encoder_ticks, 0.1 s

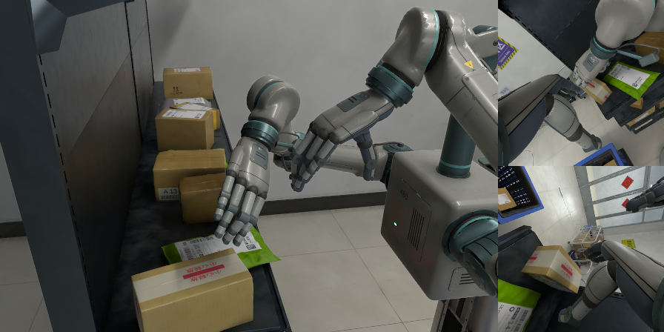R joints 98 5 126 77 46 95 116, 551 147 165, 58 3 -81, -5 100 0, 93, tips 15 -18 118, 21 112 115, 4 113 118, -13 114 115, -28 109 93. L joints 152 56 88 101 -23 -133 96, 397 201 263, 0 0 -100, -100 0 0, 93, tips 15 10 122, 21 -103 119, 4 -105 123, -13 -106 119, -28 -102 98. Torso joints 767. Camera 593 724 534, -12 -90 -43, -99 13 0
3158,2110,3481,2926,2576,3135,3371,93,15,-18,118,21,112,115,4,113,118,-13,114,115,-28,109,93,3775,2689,3048,3200,1782,531,3143,93,15,10,122,21,-103,119,4,-105,123,-13,-106,119,-28,-102,98,767

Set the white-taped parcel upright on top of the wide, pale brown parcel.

3155,2049,3471,2827,2615,3089,3245,93,15,-18,118,21,112,114,4,113,117,-13,114,115,-28,109,93,3774,2690,3048,3200,1782,531,3142,93,15,10,122,21,-103,119,4,-105,123,-13,-106,119,-28,-102,98,767
